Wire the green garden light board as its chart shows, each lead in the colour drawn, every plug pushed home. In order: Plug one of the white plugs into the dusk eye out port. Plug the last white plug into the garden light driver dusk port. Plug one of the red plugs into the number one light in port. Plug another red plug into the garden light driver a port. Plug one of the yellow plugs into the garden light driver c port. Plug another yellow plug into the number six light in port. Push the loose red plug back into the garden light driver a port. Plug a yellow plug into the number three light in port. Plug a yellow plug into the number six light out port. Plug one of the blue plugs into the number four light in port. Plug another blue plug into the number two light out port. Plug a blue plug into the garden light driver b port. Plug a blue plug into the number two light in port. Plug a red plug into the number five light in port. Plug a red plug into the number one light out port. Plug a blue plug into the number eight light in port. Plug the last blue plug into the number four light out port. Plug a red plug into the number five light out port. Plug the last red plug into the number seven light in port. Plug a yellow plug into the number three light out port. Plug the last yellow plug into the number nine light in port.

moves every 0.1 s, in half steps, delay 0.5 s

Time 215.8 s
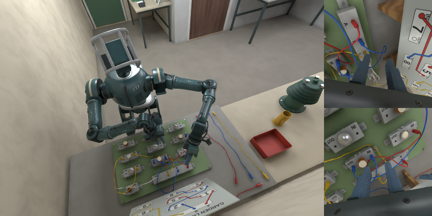C553 R482701336530595491595471508027e395674340 L519704307473580447492443418030e560665407

L546504526489534429500
L547504527494532429500
L552506531499528433500
L549504531499522442500
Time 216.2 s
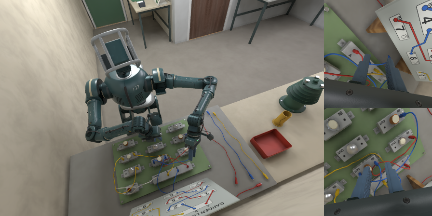C553 R480695337531595505595469499027e394674340 L527701312495577437444445438030e562664414

L531504521500514465500
L511502507
L502500499502500499500
hold
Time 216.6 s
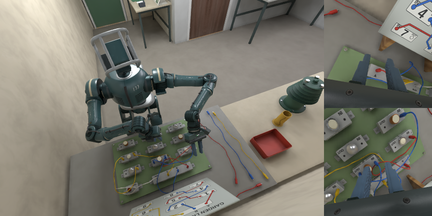C553 R480695337531595505595469499027e394674340 L536701316514571431414475456030e563665421

L500500500
hold
B500503504
B499508511
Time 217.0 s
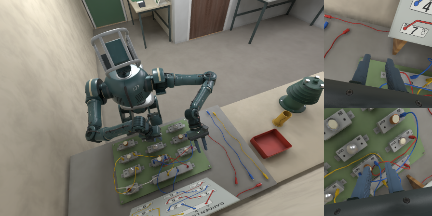C553 R480695337531595505595469499027e394674340 L543702321526565429406500466030e564667427

B499514521
B498519529
B497524537
B496529543
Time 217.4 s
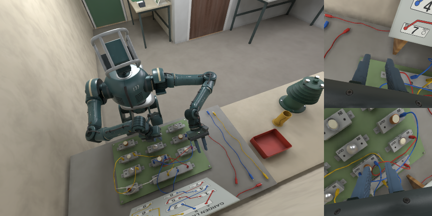C553 R480695337531595505595469499027e394674340 L543702321526566429406500466030e564667426

B496532548
B496535552
B496536556
B495537557
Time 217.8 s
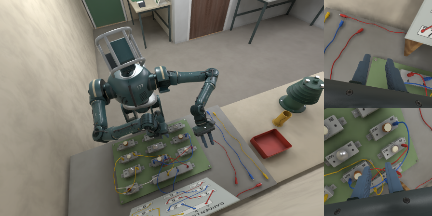C553 R492695342531595507595469505027e404674339 L556702330531566431409500459030e569667435

B495537557
B495537556
B496535553
B496532549
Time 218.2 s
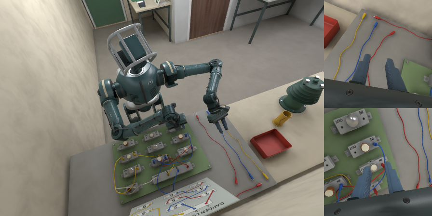C553 R518695357529595511593469519027e430674341 L583702353540566436415500447030e580667458

B497529543
B497525537
B498520530
B498514522
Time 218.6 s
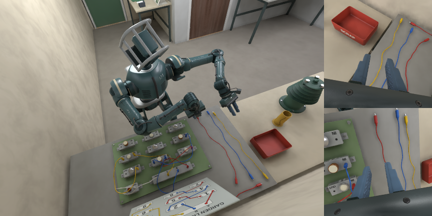C553 R544695377527595516589469534027e460674347 L609702385550566444425500434030e589667487

B499508513
hold
hold
R487534506514504508500
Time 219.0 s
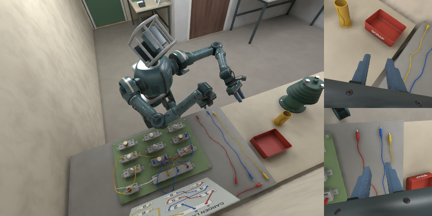C553 R562695395525595519584469544027e483674356 L625702411556566450434500425030e593667511

R473568514528508518500
R464590518541512529500
R462590519550514535500
R460592520554514542500
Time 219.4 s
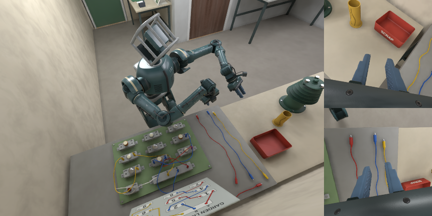C553 R566695400524595520583469547027e491674359 L629702418558566452436500423030e594667520

R462592519552512546500
R467592515546510544500
R473590514539506540500
R484584508523504526500
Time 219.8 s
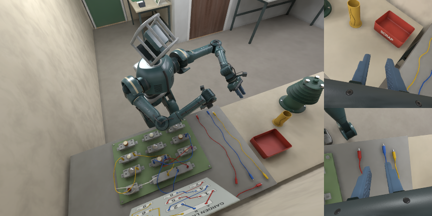C553 R560709403512591539590473535027e488684358 L628702417558566452436500423030e594667519

R493574504510502513500
R498546501
hold
hold
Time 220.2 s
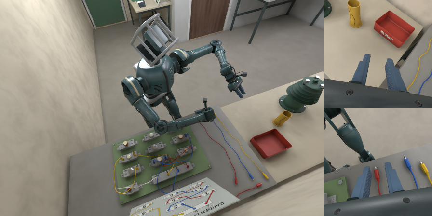C553 R553728407491572569598493521027e484701362 L628702417558566452436500423030e594667519

hold
hold
hold
R503500501
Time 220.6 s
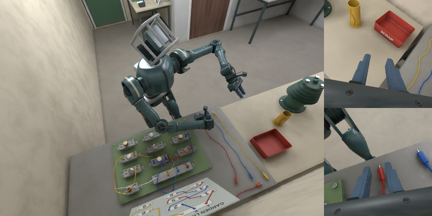C553 R551741408485565575598500519027e484707367 L628702417558566452436500423030e594667519

hold
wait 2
R500512500500504500500
R500524500500508500500
R500532500
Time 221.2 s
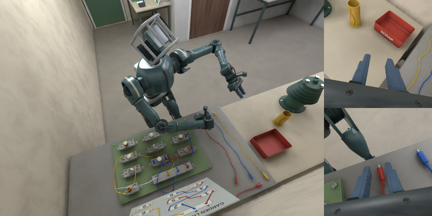C553 R551741408486566574598500519027e484707367 L628702417558566452436500423030e594667519

R502530499
R502526499
R500518500
R498510501
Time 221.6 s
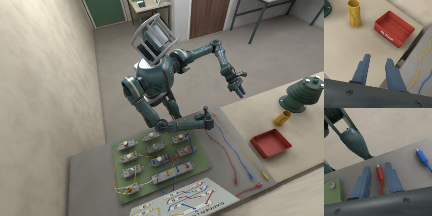C553 R551742408487566574598500517027e484708367 L628702417558566452436500423030e594667519

hold
hold
R500504500500500500473
hold
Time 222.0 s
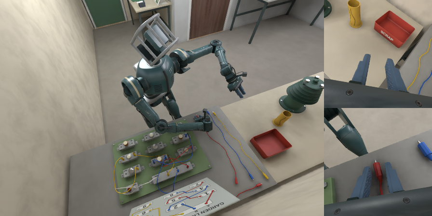C553 R552748407488565575599500516027e483710368 L628702417558566452436500423030e594667519

hold
hold
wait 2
R501484502498500497500e495492489
R501446502498500492500
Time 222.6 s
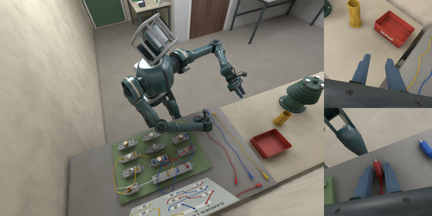C553 R551748407488565575599500516022e483710368 L628702417558566452436500423030e594667519

R501420497490494476500
R501420490481486453500
R499432484473478437500
R497442480468474433500
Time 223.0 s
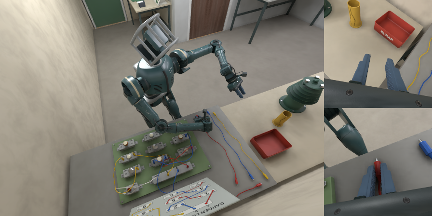C553 R551748407488565575599500516012e483710368 L628702417558566452436500423030e594667519

R496450479462472434500
R495454477457470437500
R494454475453468442500
R492454472450468446500
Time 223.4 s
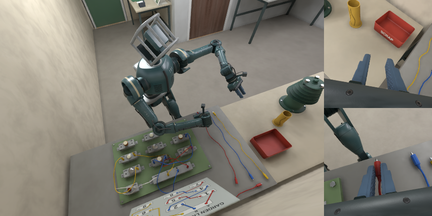C553 R552735407497572569596484521012e479707362 L628702417558566452436500423030e594667520

R491456470446468451500e470464467
R489454471442468456500e473458467
R488452470438468461500e477454470
R487448468436470464500
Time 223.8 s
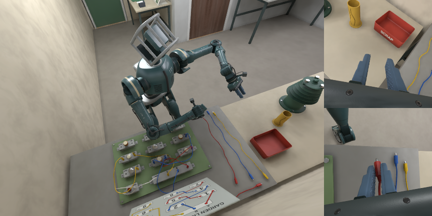C553 R551724402523584549573452548012e471704354 L628702417558566452436500423030e594667520

R486444466437472471500
R485442467441476477500
R486454473457484484500
R492476486479494492500
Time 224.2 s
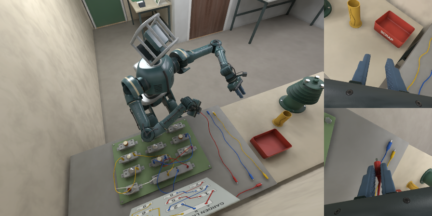C553 R549715396546586524540456580012e465696347 L628702417558566452436500423030e594667520

hold
R501500502500500500500
hold
hold
